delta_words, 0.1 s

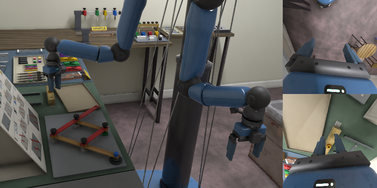R -376 720 1430, 1 100 0, -58 0 -81, 32. L 405 666 904, 0 100 0, 97 0 25, 94. Base. Camera 1604, 3 45 89, 100 -7 0

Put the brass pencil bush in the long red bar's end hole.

R left 25 down 1 away 31 tipaway 0 L right 0 B500500500
